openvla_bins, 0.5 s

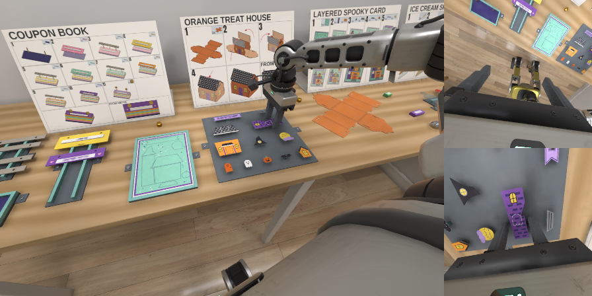R 171 -96 601, 0 67 74, -29 -71 64, 43. L -306 -125 50, 0 67 75, 89 -34 30, 110. Base. Head -27 48. Camera 407, 0 -67 -75

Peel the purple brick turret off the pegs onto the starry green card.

128 128 128 128 128 128 0 128 128 128 128 128 128 255 128 128 128 128 128
